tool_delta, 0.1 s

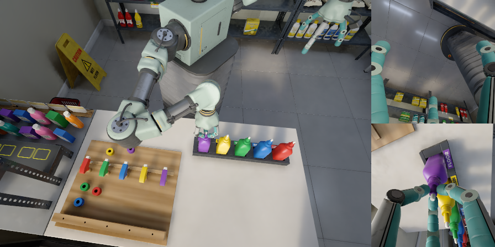R 79 696 335, 6 99 -13, 85 2 53, 14, tips 0 -15 146, 13 8 146, -12 7 147. L 493 463 621, 0 100 0, -69 0 -72, 142, tips 0 82 147, 71 -41 147, -71 -41 147. Base. Camera 879, -1 88 48, 100 1 0

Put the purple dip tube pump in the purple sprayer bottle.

R497488464499500493518t500488500i511506500m489506500 L500500500500500500500
